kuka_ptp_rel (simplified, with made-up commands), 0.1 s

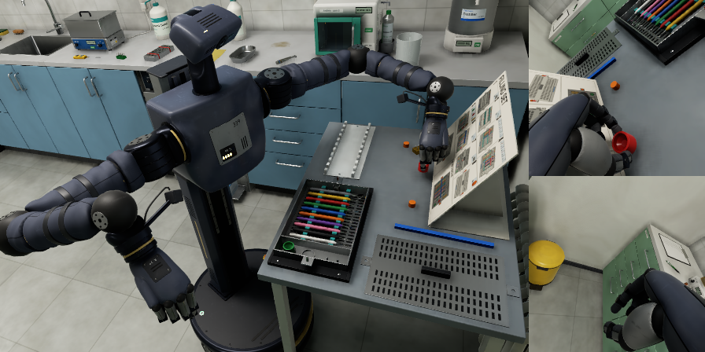R joints 107 88 -83 118 83 -78 31, 459 -401 1083, 0 0 -100, 100 0 0, 5, tips 15 33 124, 16 61 125, 6 44 74, -10 40 66, -21 39 59. L joints 81 81 -84 89 121 -68 -65, 484 424 930, 0 0 -100, -42 91 0, 15, tips 15 -25 125, 15 -66 125, 7 -45 65, -10 -41 58, -21 -40 52. Torso joints 653. Base. Camera 924 -531 1707, -62 48 -61, 68 72 -13

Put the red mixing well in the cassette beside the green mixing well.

R: GRIP(4.9)
L: PTP_REL {A1 0.58, A2 0.19, A3 0.58, A4 1.36, A5 -0.52, A6 -0.19, A7 1.91}
L: GRIP(0.5)
L: SET_middle({middle_x 0.0, middle_y -0.3, middle_z -1.1})
L: SET_ring({ring_x -0.9, ring_y -1.7, ring_z -0.7})
